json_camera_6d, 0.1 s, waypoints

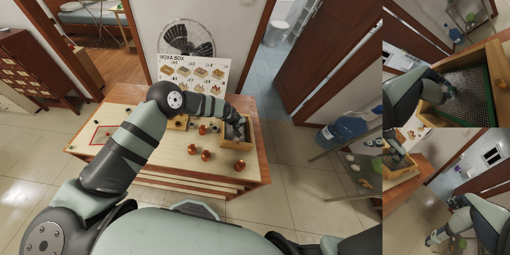R 506 86 340, 1 58 82, 23 -80 56, 81, tips 13 -10 103, 18 89 104, 3 90 105, -11 90 102. L 241 6 683, 3 55 83, -84 46 -28, 5, tips 13 -27 104, 13 -52 106, 6 -37 60, -9 -34 53. Base. Head 11 54. Camera 615, 0 -58 -81
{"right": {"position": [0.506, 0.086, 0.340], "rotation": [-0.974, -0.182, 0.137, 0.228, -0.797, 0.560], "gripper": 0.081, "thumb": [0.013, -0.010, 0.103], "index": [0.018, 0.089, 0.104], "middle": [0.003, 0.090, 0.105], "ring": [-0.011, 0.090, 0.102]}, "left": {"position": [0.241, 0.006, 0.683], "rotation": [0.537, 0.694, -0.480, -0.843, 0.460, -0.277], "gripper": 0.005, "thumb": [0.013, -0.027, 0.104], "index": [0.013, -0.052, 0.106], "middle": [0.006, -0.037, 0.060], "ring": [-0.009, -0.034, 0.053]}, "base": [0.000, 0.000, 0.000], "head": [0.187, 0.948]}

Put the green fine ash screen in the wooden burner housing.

{"right": {"position": [0.506, 0.086, 0.340], "rotation": [-0.974, -0.181, 0.139, 0.228, -0.797, 0.560], "gripper": 0.081, "thumb": [0.013, -0.010, 0.103], "index": [0.018, 0.089, 0.104], "middle": [0.003, 0.090, 0.105], "ring": [-0.011, 0.090, 0.102]}, "left": {"position": [0.241, 0.009, 0.686], "rotation": [0.536, 0.694, -0.480, -0.843, 0.460, -0.277], "gripper": 0.000, "thumb": [0.013, -0.030, 0.103], "index": [0.013, -0.048, 0.105], "middle": [0.006, -0.037, 0.061], "ring": [-0.009, -0.034, 0.054]}, "base": [0.000, 0.000, 0.000], "head": [0.187, 0.948]}
